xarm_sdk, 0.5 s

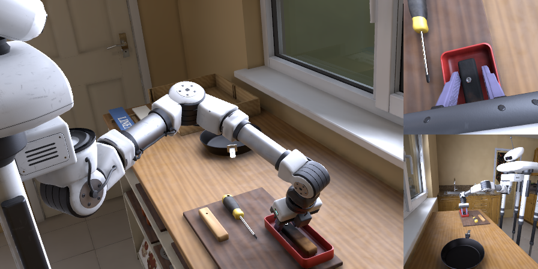R 715 -90 34, 9 52 -85, 98 -17 0, 39. Base. Camera 74 -891 760, 43 81 -40, 85 -52 -12
arm.set_servo_cartesian([714.9, -89.9, 34.1, -179.7, -32.1, 79.8])
arm.set_gripper_position(305)
base.move(0.0, 0.0, 0.0)

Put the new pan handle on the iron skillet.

arm.set_servo_cartesian([713.4, -88.9, 60.4, -179.8, -32.0, 79.8])
base.move(-0.1, 0.2, 0.0)
